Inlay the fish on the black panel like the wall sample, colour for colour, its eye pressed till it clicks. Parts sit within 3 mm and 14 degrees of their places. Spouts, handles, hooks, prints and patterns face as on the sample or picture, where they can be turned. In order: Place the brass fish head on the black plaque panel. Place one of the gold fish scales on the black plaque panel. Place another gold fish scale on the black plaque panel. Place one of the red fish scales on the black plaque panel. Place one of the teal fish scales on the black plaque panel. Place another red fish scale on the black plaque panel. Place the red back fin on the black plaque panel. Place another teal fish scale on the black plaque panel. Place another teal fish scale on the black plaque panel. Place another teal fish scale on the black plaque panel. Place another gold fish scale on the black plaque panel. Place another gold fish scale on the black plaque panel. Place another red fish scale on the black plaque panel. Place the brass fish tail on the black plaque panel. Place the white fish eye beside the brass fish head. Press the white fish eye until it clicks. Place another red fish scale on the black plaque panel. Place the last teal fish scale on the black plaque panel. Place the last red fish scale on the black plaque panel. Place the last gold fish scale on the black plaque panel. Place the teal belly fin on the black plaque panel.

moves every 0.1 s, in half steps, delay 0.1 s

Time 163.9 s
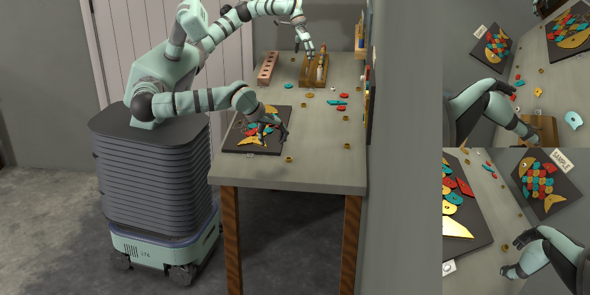C529 R528698616500600500597500523045t513511605i518568605m504568605e433660611 L573683764500600500454500589080t513510603i518411604m503410605e515655838

R498496499500492500500
R499496502500498500500
hold
hold
hold
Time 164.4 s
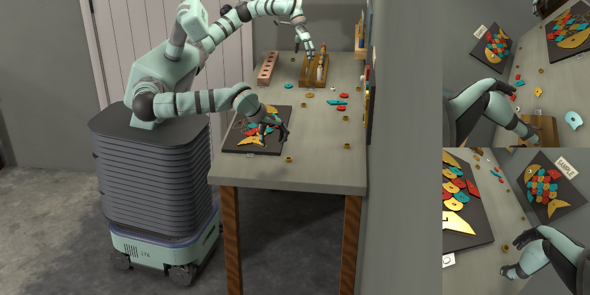C529 R529698615500600500595500530045t513511605i518568605m504568605e434659612 L573683764500600500454500589080t513510603i518411604m503410605e515655838

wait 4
B502497504
B510487514
R500500500 B519475528
B526465538
B529462542
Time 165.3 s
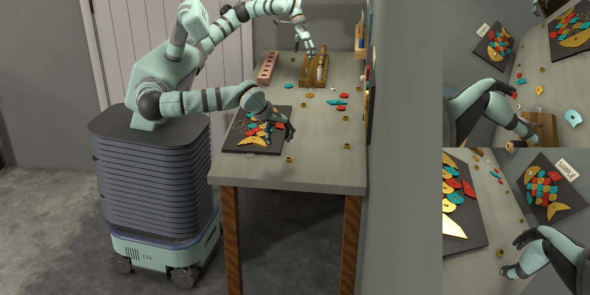C529 R536697615501600499594500534045t513511605i518568605m504568605e442659606 L573682766500600499450501587080t513510603i518411604m503410605e513655836

B528464540
B522472531
B512484517
hold
hold
